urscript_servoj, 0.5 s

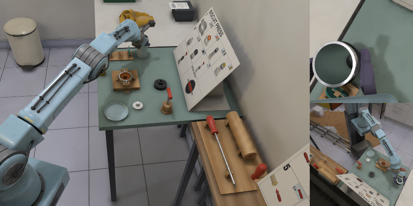R joints 15 76 21 34 -63 38 -145, 895 -179 885, 64 -32 -69, -44 -90 1, 72. Torso joints 506. Base. Camera -205 -443 1690, 67 11 -74, 26 -96 8
servoj([0.2545, 1.3219, 0.3588, 0.5938, -1.1022, 0.6688, -2.5393])
rq_move(0)
set_torso([0.506])
set_base([0.000, 0.000, 0.0000])

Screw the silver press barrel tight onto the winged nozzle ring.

servoj([0.2542, 1.3227, 0.3596, 0.5915, -1.1013, 0.6704, -2.5417])
rq_move(96)
set_base([0.000, 0.000, 0.0002])
